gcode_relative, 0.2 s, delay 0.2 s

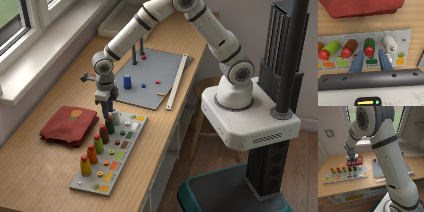R 587 -39 112, 0 0 -100, -57 -82 0, 35. Base. Camera 820 1350 1176, -24 -76 -60, -95 32 -2

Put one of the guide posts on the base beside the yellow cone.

G91 G1 X-23.9 Y-37.6 Z4.1 A0.3 B-0.1 C1.5 S29.8
